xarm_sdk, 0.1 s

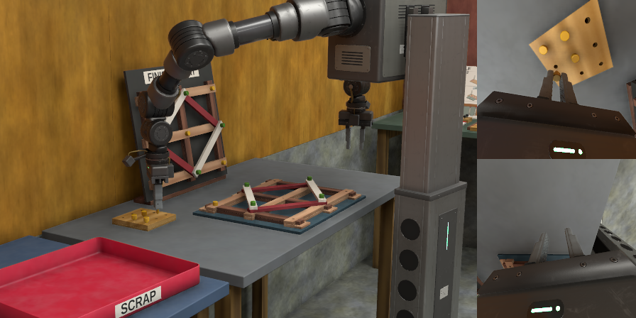R 300 -219 933, 0 0 -100, -91 -42 0, 33. L 426 563 859, 0 0 -100, 84 -54 0, 14. Base. Camera -1155 1900 1432, 67 -71 -21, -73 -69 0
right.set_servo_cartesian([300.4, -219.3, 932.5, 179.9, 0.0, -65.0])
right.set_gripper_position(258)
left.set_servo_cartesian([425.8, 563.0, 859.4, 180.0, -0.2, 57.5])
left.set_gripper_position(109)
base.move(0.0, 0.0, 0.0)

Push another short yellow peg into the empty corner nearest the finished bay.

right.set_servo_cartesian([300.2, -219.6, 932.5, 180.0, 0.0, -65.0])
left.set_servo_cartesian([427.7, 523.9, 881.2, 180.0, 0.0, 57.4])
left.set_gripper_position(0)
